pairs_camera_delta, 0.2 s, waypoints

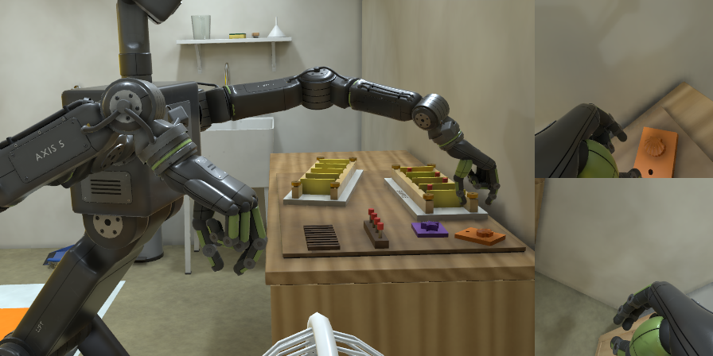R -48 103 769, 3 98 21, 98 1 -19, 14, tips 15 32 124, 24 61 126, 7 62 125, -10 40 66, -21 39 60. L 468 47 1381, 2 98 21, -100 0 7, 24, tips 15 -19 124, 15 -74 125, 6 -43 74, -10 -41 66, -22 -39 60. Base. Camera 445, -3 -98 -21

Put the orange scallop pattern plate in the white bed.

R: position x=+0 y=+0 z=+0 rotation rx=+0.0 ry=-0.3 rz=-0.2 thumb thumb_x=+0 thumb_y=+0 thumb_z=+0 index index_x=+1 index_y=+0 index_z=+0 middle middle_x=+0 middle_y=+0 middle_z=+0 ring ring_x=+0 ring_y=+0 ring_z=-1 little little_x=+0 little_y=+0 little_z=+0 | L: position x=+13 y=+26 z=-19 rotation rx=+0.0 ry=+1.1 rz=-0.2 grip=+1 thumb thumb_x=+0 thumb_y=+0 thumb_z=+0 index index_x=+0 index_y=-1 index_z=+0 middle middle_x=+0 middle_y=+0 middle_z=+0 little little_x=+0 little_y=+0 little_z=+0 | base forward=+0 left=-1 turn_left=+0.0
